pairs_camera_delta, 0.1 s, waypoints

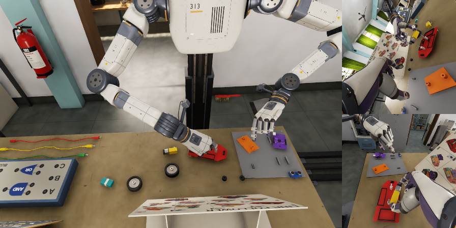R 139 123 843, 29 33 90, 86 32 -40, 39, tips 15 9 124, 15 82 125, 6 45 64, -10 43 57, -22 42 52. L 357 85 822, 2 96 28, 84 -16 52, 53, tips 15 -1 125, 15 -93 125, 6 -44 74, -10 -40 66, -21 -39 60. Base. Camera 771, -7 -71 -70

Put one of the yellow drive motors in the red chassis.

R: position x=+10 y=+19 z=+11 rotation rx=-1.1 ry=-9.0 rz=-9.4 grip=-15 thumb thumb_x=+0 thumb_y=+8 thumb_z=+0 index index_x=+0 index_y=-8 index_z=-1 middle middle_x=+0 middle_y=+0 middle_z=-1 ring ring_x=+0 ring_y=+0 ring_z=-1 little little_x=+1 little_y=+0 little_z=-1 | L: position x=+0 y=+1 z=+0 rotation rx=+0.0 ry=+0.0 rz=+0.1 grip=-1 thumb thumb_x=+0 thumb_y=+0 thumb_z=+0 index index_x=+0 index_y=+0 index_z=+0 middle middle_x=+0 middle_y=+0 middle_z=+0 ring ring_x=+0 ring_y=+0 ring_z=+0 little little_x=+0 little_y=+0 little_z=+0 | base forward=+0 left=+1 turn_left=+0.0
